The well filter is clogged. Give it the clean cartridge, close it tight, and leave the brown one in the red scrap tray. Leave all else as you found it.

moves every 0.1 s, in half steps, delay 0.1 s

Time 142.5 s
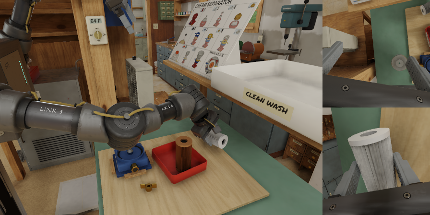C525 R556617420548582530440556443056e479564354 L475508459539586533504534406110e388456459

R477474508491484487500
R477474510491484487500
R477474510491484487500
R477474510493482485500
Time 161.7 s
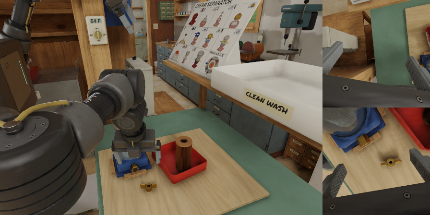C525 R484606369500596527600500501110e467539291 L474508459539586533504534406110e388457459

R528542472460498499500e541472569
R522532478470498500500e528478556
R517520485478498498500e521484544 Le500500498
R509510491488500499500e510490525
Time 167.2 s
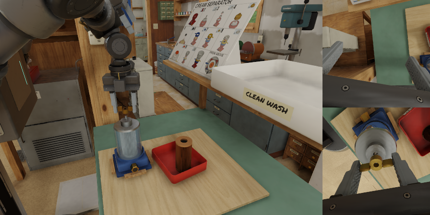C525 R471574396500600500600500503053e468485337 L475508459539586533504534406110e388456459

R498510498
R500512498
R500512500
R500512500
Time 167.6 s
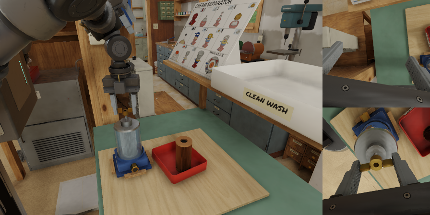C525 R471576396500600500600500503053e469486337 L475508459539586533504534406110e388456459

R500512500
R500512500
R498512500
R498512500
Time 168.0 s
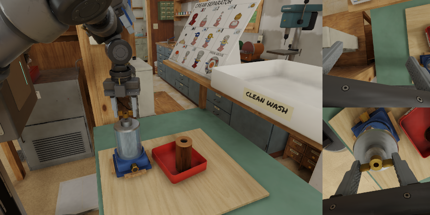C525 R471578396500600500600500503053e470488338 L475508459539586533504534406110e388456459

R500510500
R500506500
hold
hold
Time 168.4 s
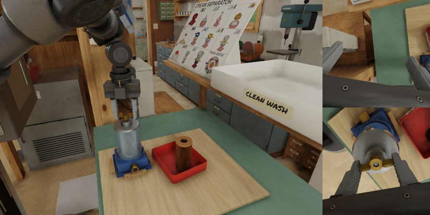C525 R471580396500600500600500503053e470489338 L474508459539586533504534406110e388456459

hold
R500504500500516500500
R500502500500532500500
R500502500500540500500
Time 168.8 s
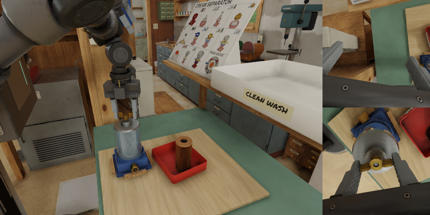C525 R471580396500600500600500496053e470489338 L474508459539586533504534406110e388456459

R500502500500546500500
R500502500500564500500e500502500
R500502500500576500500
R500502500500556500500
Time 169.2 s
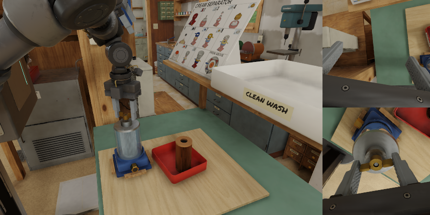C525 R471580396500600500592500461053e471490338 L474508459539586533504534406110e388457459

hold
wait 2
R500502500500500500511
hold
hold
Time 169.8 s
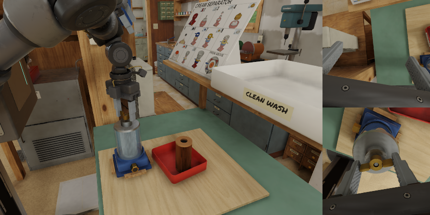C525 R471580396500600500584500445053e471490338 L474508459539586533504534406110e388457459

hold
hold
hold
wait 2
R507490515500494500500
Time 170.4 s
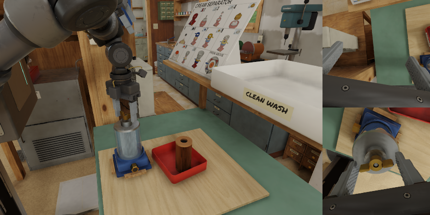C525 R471580396500600500584500445064e471490338 L475508459539586533504534406110e388457459

R510482529500486500500
R498484530500482500500
R479494516500482498500
R471500486500482498500
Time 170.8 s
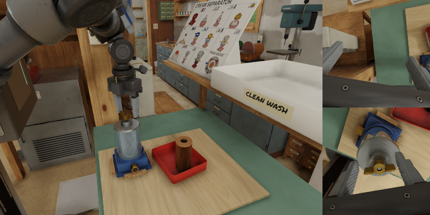C525 R471578400500600500588500452064e470489341 L475508459539586533504534406110e388457459

R471500460500480500500
R462500451500480502500
R449500460500482500500
R443500490500482500500e492484501
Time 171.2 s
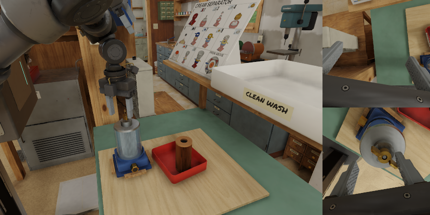C525 R465578395500600500593500464064e470488336 L475509459539586532504534406110e388457459

R446500522500482500500
R466500546498482502500
R494500554500482502500
R522500550500482500500
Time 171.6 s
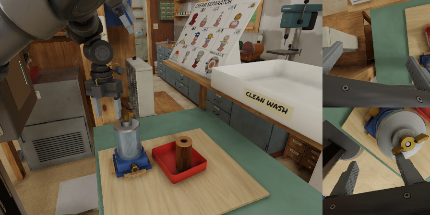C525 R456578396500600500597500476064e469486340 L474508458539586533504534406110e388456459

R539500537500480500500
R551500510500480500500
R556500482502482500500
R542500455502482498500
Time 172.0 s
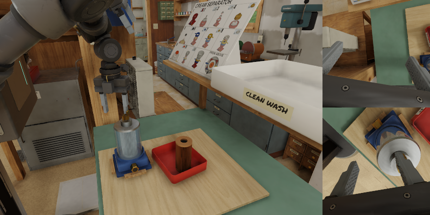C525 R462578404500600499599500489064e469487346 L474508459539586533504534406110e388456459

R519502437500482498500
R491500433500480500500e491496439
R473500438500482500500e486492445
R453500462500482500500
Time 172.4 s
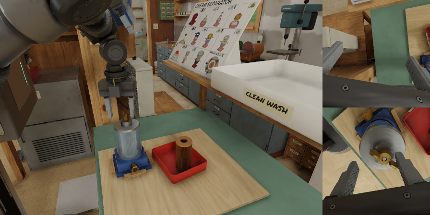C525 R467578394500600500600500502064e470488335 L475509459539586532504534406110e388456459

R442500492498482500500
R452500524498482500500
R470500546498482500500
R494500556500482502500
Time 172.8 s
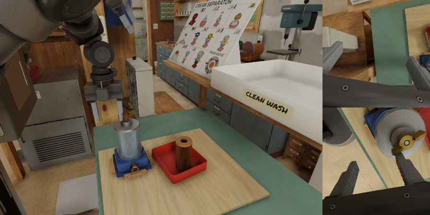C525 R458578390501600500599499514064e468486334 L475508458539586533504534406110e388457459

R512500553500480502500
R537500535502480500500
R555500510500482500500
R556500480500482500500
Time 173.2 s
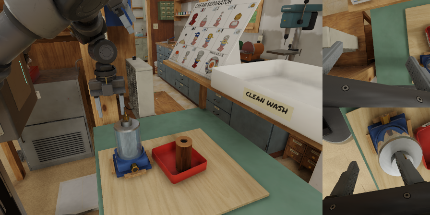C525 R459578400500600500596500527064e469486343 L474508459539586533504534406110e388457459

R543500455500480500500e498502450
R525502436502480498500e493500433
R505502430500482498500
R476500440500482500500
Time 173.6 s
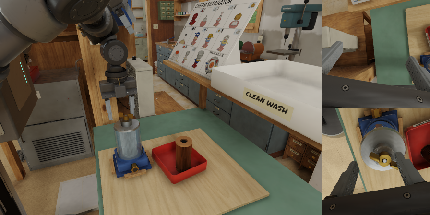C525 R468578393500600500592500540064e469487335 L475509459539586532504534406110e388457459

R453498464500482500500
R448500498498482500500
R454500527498482500500
R466500548500482500500
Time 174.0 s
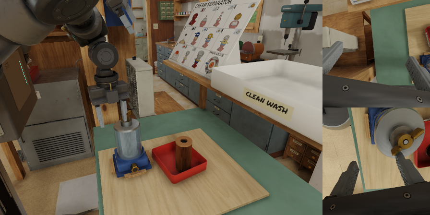C525 R462578385500600500586499551064e468487328 L475508458539586533504534406110e388456459

R484500555500482500500
R514500551500480502500e502496548
R541500537500480502500
R558500508502480500500
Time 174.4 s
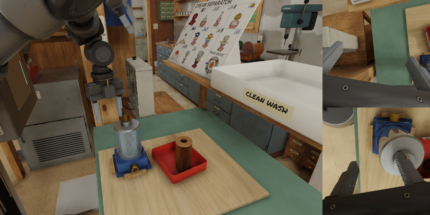C525 R458578394500600500579500561064e468485338 L474508459539586533504534406110e388456459

R560500478502482500500
R552500454500482500500
R539500441500482498500
R507500438500482498500
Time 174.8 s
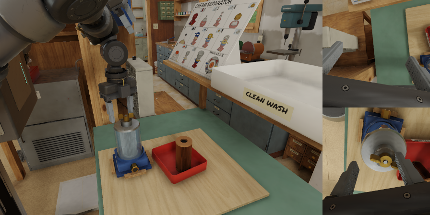C525 R469578393499600500570500571064e469487334 L474508459539586532504534406110e388457459

R476500444500482500500
R454500470498482500500
R446500500498482500500
R450500526500482500500e497482534
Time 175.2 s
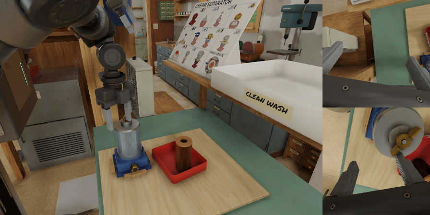C525 R467579383500600501560500580064e468488324 L475509459539586533504534406110e388457459

R461500541500482500500
R488500553500480500500
R516500553500482502500
R544500533500488502500
